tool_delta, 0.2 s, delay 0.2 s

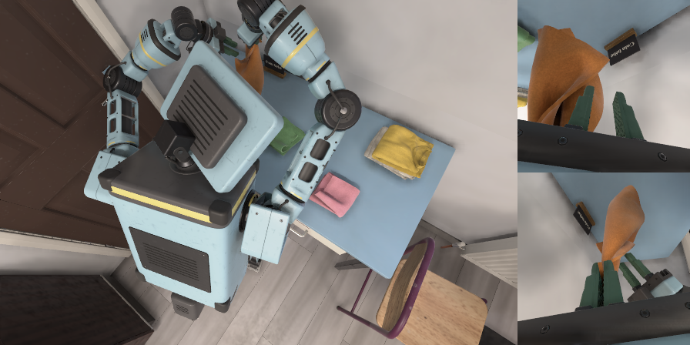R -61 539 676, -10 85 52, -73 29 -62, 3. L -160 652 774, 59 75 29, -11 -28 95, 27. Base. Camera 1746, -10 92 38, 99 10 0

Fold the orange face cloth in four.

R500500500500500500501 L507503495500500500516 B500500500
